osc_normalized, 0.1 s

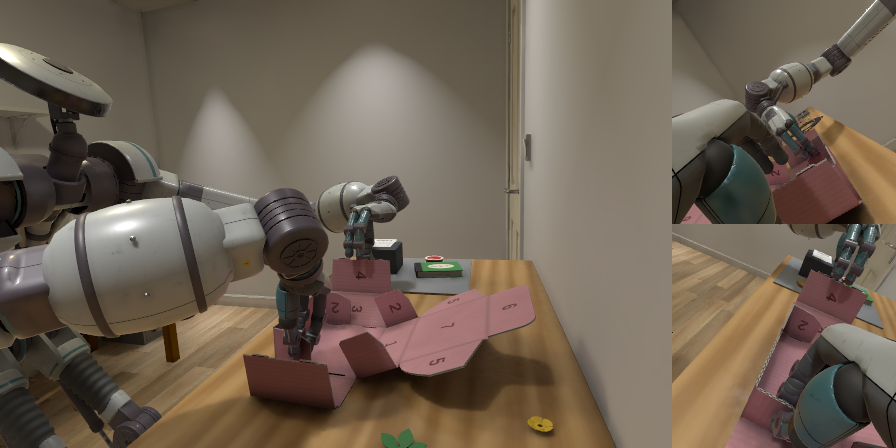R 749 -135 53, -20 2 -98, 5 100 1, 0, tips 23 50 152, 29 67 154, 6 68 154. L 779 159 125, -2 -57 -82, 4 82 -57, 75, tips 21 -11 153, 30 -106 154, 6 -106 154. Base. Camera 1033 -727 351, -32 93 -16, 95 32 -6

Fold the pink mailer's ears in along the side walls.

[0.000, 0.000, 0.000, 0.000, 0.000, 0.000, 1.00, 0.000, 0.000, 0.000, 0.000, 0.000, 0.000, 0.000, 0.000, 0.000, -0.003, -0.057, -0.063, 0.000, 0.000, 0.000, -0.25, 0.000, 0.000, 0.000, 0.000, 0.000, 0.000, 0.000, 0.000, 0.000, 0.000, 0.000, 0.000]
